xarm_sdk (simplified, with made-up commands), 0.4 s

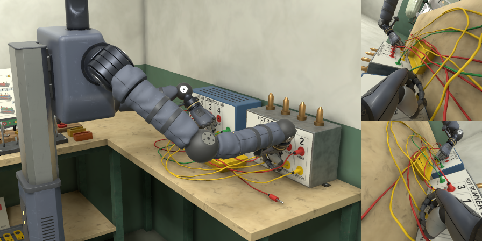R 628 -291 893, 39 0 -92, 3 100 1, 0, tips 17 39 107, 19 52 109, 6 45 62, -10 43 55, -22 42 50. L 602 106 892, 37 -1 -93, 3 100 0, 0, tips 18 -39 106, 20 -51 108, 6 -45 63, -10 -43 56, -22 -42 51. Base. Camera -403 -1475 1542, 46 84 -29, 87 -49 0
right.set_servo_cartesian([628.2, -291.5, 892.6, 179.6, 23.1, 178.4])
right.set_gripper_position(0)
right.move_thumb(16.7, 39.0, 106.8)
right.move_index(19.4, 51.6, 108.5)
right.move_middle(6.4, 44.8, 62.4)
right.move_ring(-9.9, 43.5, 55.4)
right.move_little(-21.9, 41.9, 50.3)
left.set_servo_cartesian([601.9, 105.6, 892.1, -179.9, 21.5, 178.2])
left.set_gripper_position(0)
left.move_thumb(17.6, -38.9, 106.4)
left.move_index(19.5, -50.7, 108.3)
left.move_middle(6.5, -44.9, 63.2)
left.move_ring(-10.2, -43.1, 56.3)
left.move_little(-22.1, -41.6, 50.9)
base.move(0.0, 0.0, 0.0)

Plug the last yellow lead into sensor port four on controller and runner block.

right.set_servo_cartesian([638.6, -291.2, 893.1, 180.1, 22.9, 178.6])
right.move_thumb(19.6, 55.5, 96.5)
right.move_index(22.2, 35.8, 97.4)
right.move_middle(6.4, 45.3, 62.2)
right.move_ring(-10.0, 43.6, 55.3)
right.move_little(-21.8, 42.1, 50.1)
left.set_servo_cartesian([612.9, 106.3, 892.5, -179.9, 21.3, 177.6])
left.move_thumb(19.5, -54.8, 96.3)
left.move_index(22.3, -35.8, 97.3)
left.move_middle(6.4, -45.0, 63.8)
left.move_ring(-10.6, -42.4, 56.7)
left.move_little(-21.4, -41.6, 51.7)
base.move(0.2, 0.0, 0.0)
